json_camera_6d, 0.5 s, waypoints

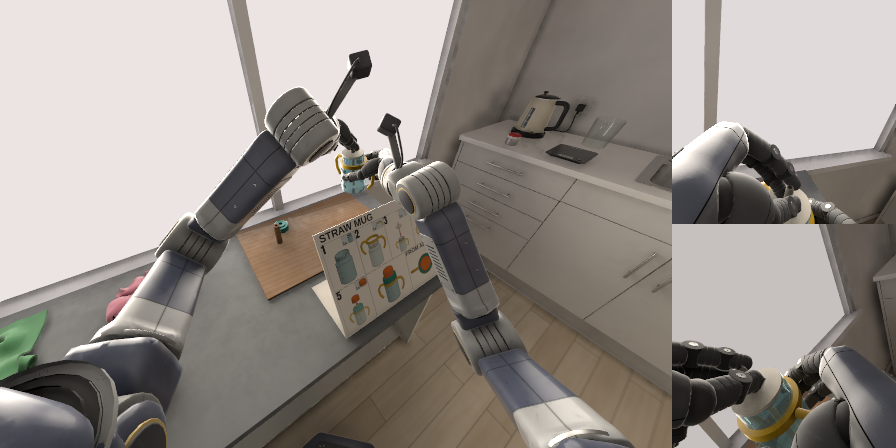R 44 -129 533, -70 1 71, 56 -62 55, 53, tips 15 14 124, 21 82 126, 4 82 125, -12 79 121, -27 78 109. L 35 -174 489, 60 14 79, 51 69 -52, 2, tips 15 -39 125, 23 -55 125, 6 -56 126, -10 -43 56, -22 -42 51. Base. Head 10 40. Camera 628, 0 -76 -65
{"right": {"position": [0.044, -0.129, 0.533], "rotation": [-0.444, -0.786, -0.430, 0.557, -0.618, 0.555], "gripper": 0.053, "thumb": [0.015, 0.014, 0.124], "index": [0.021, 0.082, 0.126], "middle": [0.004, 0.082, 0.125], "ring": [-0.012, 0.079, 0.121], "little": [-0.027, 0.078, 0.109]}, "left": {"position": [0.035, -0.174, 0.489], "rotation": [0.615, -0.713, -0.339, 0.511, 0.687, -0.517], "gripper": 0.002, "thumb": [0.015, -0.039, 0.125], "index": [0.023, -0.055, 0.125], "middle": [0.006, -0.056, 0.126], "ring": [-0.010, -0.043, 0.056], "little": [-0.022, -0.042, 0.051]}, "base": [0.000, 0.000, 0.000], "head": [0.167, 0.701]}

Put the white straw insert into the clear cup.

{"right": {"position": [0.047, -0.129, 0.532], "rotation": [-0.443, -0.787, -0.430, 0.557, -0.617, 0.556], "gripper": 0.038, "thumb": [0.017, 0.038, 0.119], "index": [0.020, 0.069, 0.124], "middle": [0.005, 0.074, 0.123], "ring": [-0.012, 0.077, 0.121], "little": [-0.027, 0.078, 0.109]}, "left": {"position": [0.038, -0.173, 0.490], "rotation": [0.617, -0.711, -0.337, 0.511, 0.688, -0.516], "gripper": 0.000, "thumb": [0.014, -0.046, 0.122], "index": [0.023, -0.051, 0.124], "middle": [0.006, -0.051, 0.124], "ring": [-0.010, -0.043, 0.056], "little": [-0.022, -0.042, 0.051]}, "base": [0.015, -0.002, -0.235], "head": [0.164, 0.701]}
